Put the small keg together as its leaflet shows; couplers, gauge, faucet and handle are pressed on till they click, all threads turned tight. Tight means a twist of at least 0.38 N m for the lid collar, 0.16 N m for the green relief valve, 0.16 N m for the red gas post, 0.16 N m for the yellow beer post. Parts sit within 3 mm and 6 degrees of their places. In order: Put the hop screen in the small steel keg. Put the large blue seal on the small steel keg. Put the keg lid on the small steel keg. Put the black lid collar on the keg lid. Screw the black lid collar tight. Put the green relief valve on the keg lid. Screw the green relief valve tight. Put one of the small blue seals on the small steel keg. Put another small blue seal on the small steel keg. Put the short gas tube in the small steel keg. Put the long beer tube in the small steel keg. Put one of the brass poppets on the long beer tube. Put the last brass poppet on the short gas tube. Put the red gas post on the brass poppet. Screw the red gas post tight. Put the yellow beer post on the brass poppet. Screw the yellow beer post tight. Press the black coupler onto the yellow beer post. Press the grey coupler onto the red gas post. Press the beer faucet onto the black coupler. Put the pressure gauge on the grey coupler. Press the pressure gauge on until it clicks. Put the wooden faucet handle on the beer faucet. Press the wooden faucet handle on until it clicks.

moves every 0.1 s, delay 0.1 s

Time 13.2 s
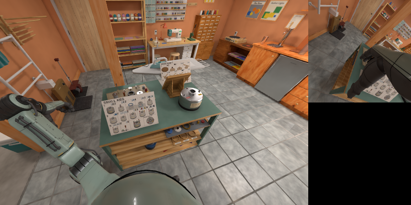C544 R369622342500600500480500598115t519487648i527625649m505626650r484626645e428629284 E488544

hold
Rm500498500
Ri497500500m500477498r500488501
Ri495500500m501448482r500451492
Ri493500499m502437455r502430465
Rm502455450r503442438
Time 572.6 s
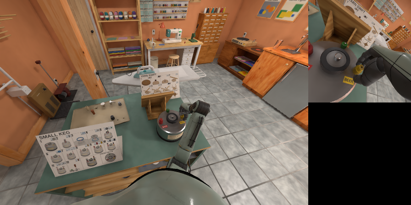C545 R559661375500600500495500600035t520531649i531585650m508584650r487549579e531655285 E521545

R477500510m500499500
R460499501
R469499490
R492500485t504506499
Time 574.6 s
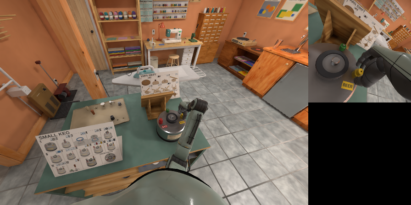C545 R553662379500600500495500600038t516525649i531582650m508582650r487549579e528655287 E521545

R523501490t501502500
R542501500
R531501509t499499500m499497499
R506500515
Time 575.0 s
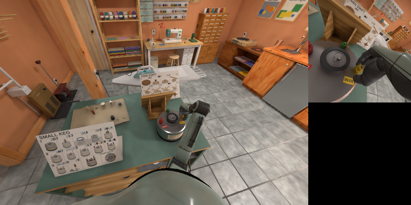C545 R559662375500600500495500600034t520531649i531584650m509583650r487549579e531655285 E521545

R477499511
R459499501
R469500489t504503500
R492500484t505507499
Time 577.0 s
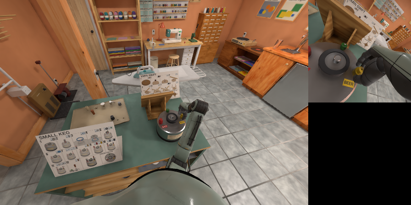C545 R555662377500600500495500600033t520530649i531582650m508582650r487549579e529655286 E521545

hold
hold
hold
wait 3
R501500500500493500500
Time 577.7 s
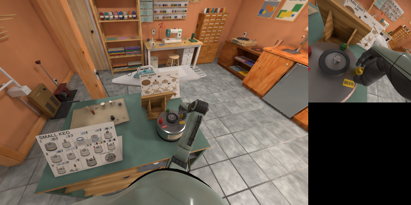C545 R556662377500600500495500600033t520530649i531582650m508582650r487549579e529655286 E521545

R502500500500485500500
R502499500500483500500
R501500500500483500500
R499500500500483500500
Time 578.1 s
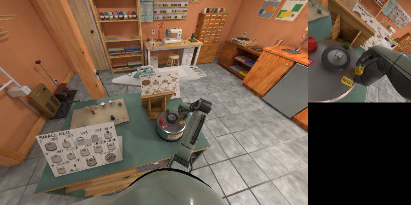C545 R556662377500600500477500597033t520530649i531582650m508582650r487549579e532653288 E521545

R499500500500484500500
R500499499500490501500
R501499500
hold
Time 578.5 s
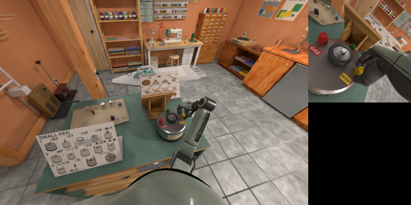C545 R556661377500600500456500590033t520530649i531582650m508582650r487549579e536651290 E521545

hold
Rt500503500i500498500m500498500
Rt500506500i500495500m500495500
Rt500506500i500495500m500495500
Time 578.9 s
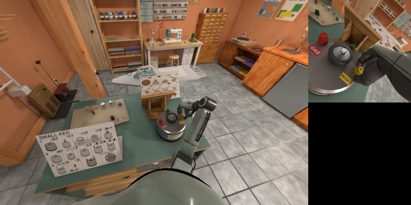C545 R556661377500600500456500590031t520531649i531581650m508581650r487549579e536651291 E521545

Rt500501500i500495500m500495500
Rt500500499i500499500m500495500
Rm500495500
Rt500503499i500498499m500500499
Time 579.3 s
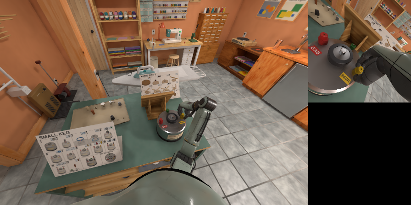C545 R556661377500600500456500590025t519532649i531577650m508575650r487549579e536651291 E521545

Rt501518496i499492498m500494497r500500499
Rt503530491i498486496m499489495r500500496
Rt503531490i498486496m499487495
Rt503530489i497485495m499487494r500500496
Rt504531489r500500497
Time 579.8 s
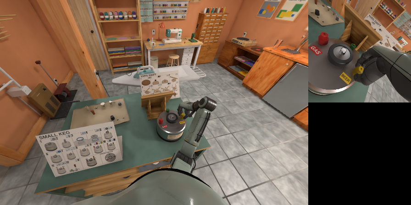C545 R556662377499600500456500590021t519535649i531575650m507574649r487549576e536651291 E521545

Rt504534487i497483494m500485493r500500497
Rt505538485i497481493m500484493r500501497
Rt505540483i497480492m500483492r500501497
R499500500500501500500r500501497
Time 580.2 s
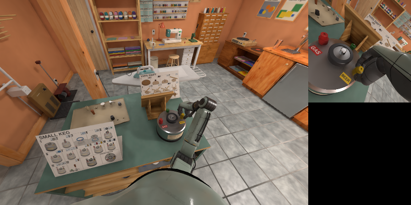C545 R556662377499600500456500590020t519535649i531575650m508573649r487549572e536651291 E521545

R499500500500508499500r500501497
R499500500500515499500i497480493
R500500500500518500500
R500500501500518500500r500501499
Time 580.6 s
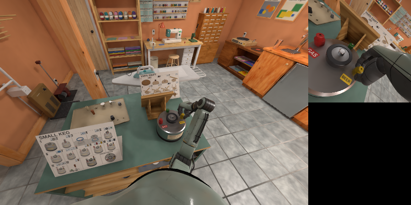C545 R556662377500600500467500594020t518535649i532575650m508574649r487551568e534652289 E521545

R500500501500518500500
R500500501500519500500t510539484
R500500501500519500500
R501500501500518500500t513539483m498482491
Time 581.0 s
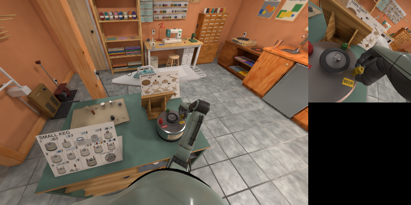C545 R556662377500600500494500600019t514536648i532574650m508574649r487551568e530655286 E521545

R501500501500517499500
R500500501500517499500t515540484
R499500501500516500500
R500499501500514500500
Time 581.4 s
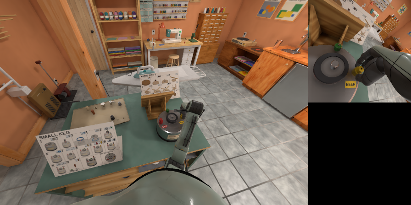C545 R556662377500600500520500598018t513536648i532574650m506572648r487552567e525657285 E521545

R500500502499513500500t517539483i495480492m501485493
R499500502499512499500
R499500501500507499500
hold
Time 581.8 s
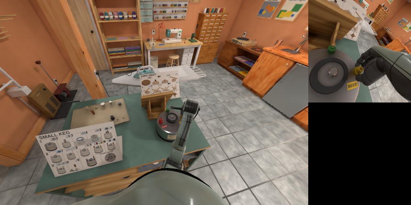C545 R556662377500600500539500592017t513536648i532574650m508571648r487552567e523657285 E521545

Rt519539483
R498499502
R500500500500500500500t520539483i495478491
hold
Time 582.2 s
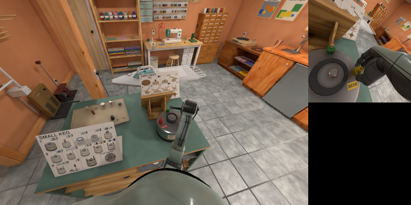C545 R556662377500600500540500592017t513537648i532574650m508572648r487551567e522657285 E521545

R499500501
hold
Rt517534486i495480492m499488494
Rt507515496i498492497m500495498
Rt500499500i501500500m500501500
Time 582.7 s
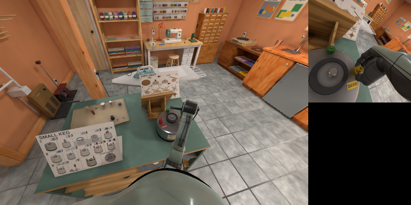C545 R557662376500600501539499592018t515536648i532575650m508571648r487551567e523658284 E521545

Ri501500500
Rt501500500i500501500
Rt501500500i499501500m500501500
Rt502499500i499503500m500502500
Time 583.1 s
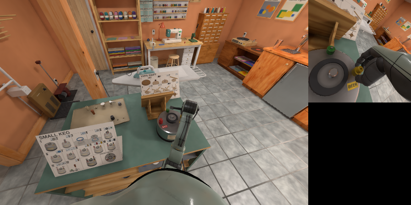C545 R557662377500600500540499592022t513533648i533577650m508573649r487552567e523658284 E521545

Rt503495500i499506500m500507500r500499502
Rt505495500i499506500m500510501r500499506
Rt505496500i499503500m500507501r500497508
Rt503500500m500502501r500498508
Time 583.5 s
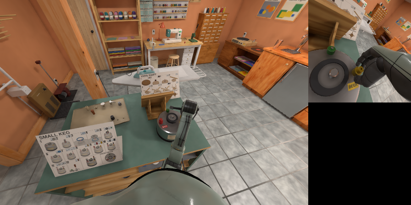C545 R556662377500600500540500592034t517529648i532583650m508582649r487550572e523658284 E521545

Rr500499506
Rt500502500
hold
Rr500500501
R500499500t500499500i500501500m500502500
R499487500500501500500t500498500i500502500m500503500
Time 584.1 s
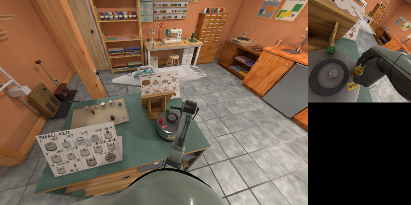C545 R556662377500600500540500592033t519530648i531583650m508582650r487549579e523657284 E521545

R498471501
R489464501499495500500
R478466501499489500500
R466474500500485500500
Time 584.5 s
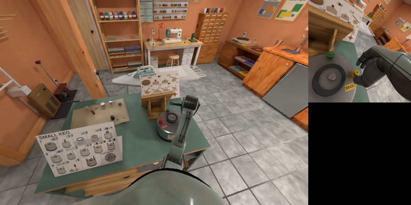C545 R554651377500600500538500593038t519528648i531584650m508585650r487549580e524654290 E521545

R456484500500483501500
R452491500500482501500
R451494500500481500500
R451496500500481501500
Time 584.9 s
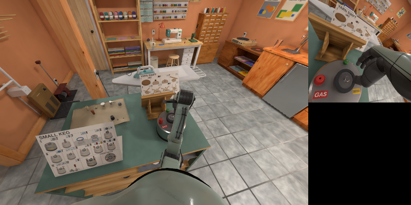C545 R537643377500600501514499599038t519528648i531585650m508585650r487549580e521652294 E521545

R451497500500482501500
R451497501500482501500
R451497502500482501500
R452497503500482501500
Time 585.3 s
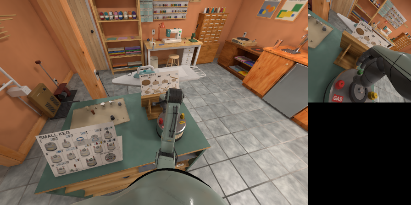C545 R515641377501600501485499599038t519528648i531585650m508585650r487549580e515652296 E521545

R452497504500481501500
R451497504500481501500
R451497504501482501500
R452497504501482501500
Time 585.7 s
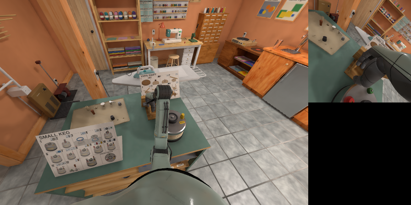C545 R493640379500600501458499591038t519528648i531585650m508585650r487549580e508650300 E521545

R452496504500482501500
R452497505500482501500
R452497505500482501500
R452497505500482502500
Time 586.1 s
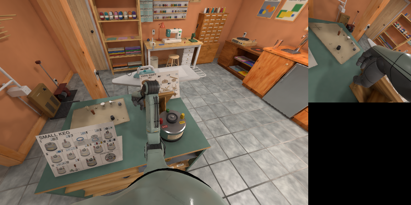C545 R471638381500600501434499575038t519528648i531585650m508585650r487549580e500646305 E521545

R452497505501482502500
R452497506501482501500
R453497506500483501500
R457497505500484501500
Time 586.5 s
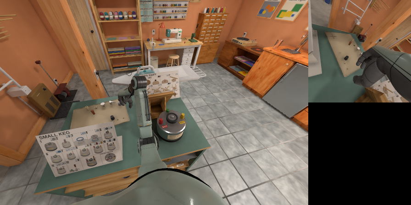C545 R449637383498600501416498554038t519528648i531585650m508585650r487549580e491641311 E521545

R462497505501486501500
R471498504501489501500
R480498503500492501500
R490499502500496501500
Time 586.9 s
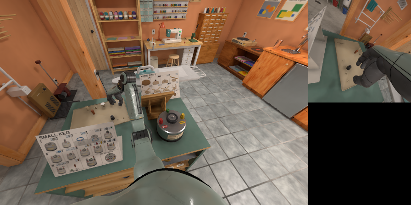C545 R432636385498600501406498534038t519528648i531585650m508585650r487549580e483634315 E521545

R497500501
hold
hold
hold
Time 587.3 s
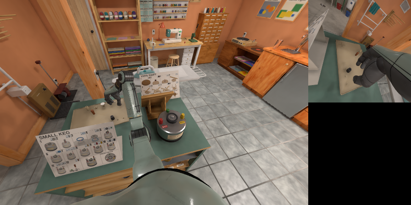C545 R429636385497600500405497531038t519528648i531585650m508585650r487549580e482632316 E521545

hold
hold
R500504500e500505500
R500510500e500511500
R500516500e500516500
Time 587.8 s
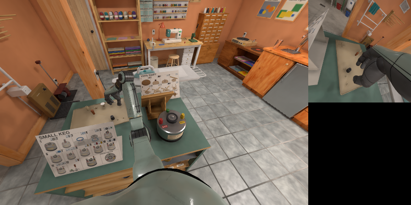C545 R429636385497600501405497531038t519528648i531585650m508585650r487549580e482632316 E521545

R500520500e501520499
R501524500e501523498
R501525500e501523498
R500522500e500522499
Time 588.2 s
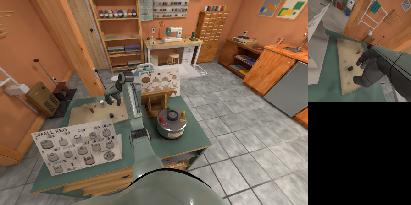C545 R430637385497600501405497531038t519528648i531585650m508585650r487549580e482633316 E521545

R500521500e500522499
R500521500e500521499
R500519500e500520500
R500518500e500520500
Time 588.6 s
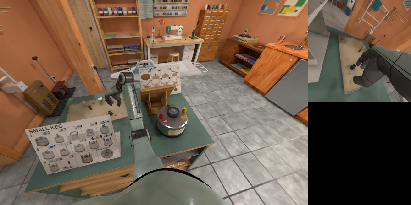C545 R430638385497600501405497531038t519528648i531585650m508585650r487549580e482633315 E521545

R500519500e500521500
R500521500e500522499
R500521500e500521499
R500519500e500520500
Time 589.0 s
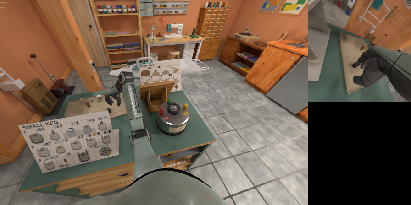C545 R430637385497600501405497531038t519528648i531585650m508585650r487549580e482633316 E521545

R500520499e500521500
R500521499e500522499
R500520500e500521500
R500518500e500520501
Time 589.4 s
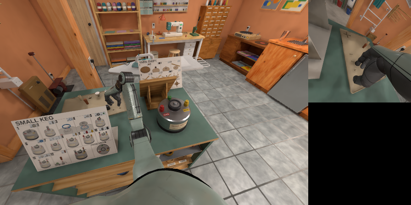C545 R430637385497600501405497531038t519528648i531585650m508585650r487549580e482633315 E521545

R500514500e500518502
R500508500e500511502
hold
hold
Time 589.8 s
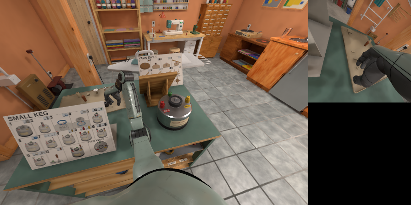C545 R429635385497600501405497531038t519528648i531585650m508585650r487549580e482632316 E521545

hold
hold
hold
R489499506500497500500
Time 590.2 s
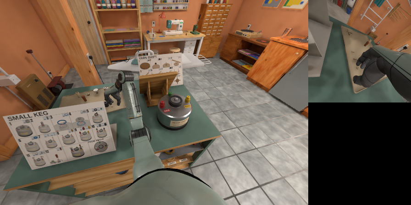C545 R429635385497600501405497531038t519528648i531585650m508585650r487549580e482632316 E521545

R478497512500493500500
R470497517501489500500
R466497519501487500500
R467498518501488501500
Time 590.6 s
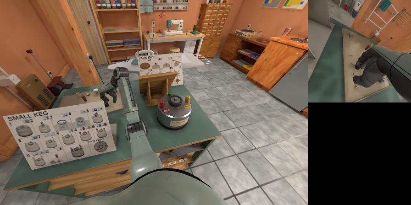C545 R419634391497600500402497518038t519528648i531585650m508585650r487549580e477625321 E521545

R470500516501489501500
R475504514501490501500
R480510511501491501500
R487514507501493500500
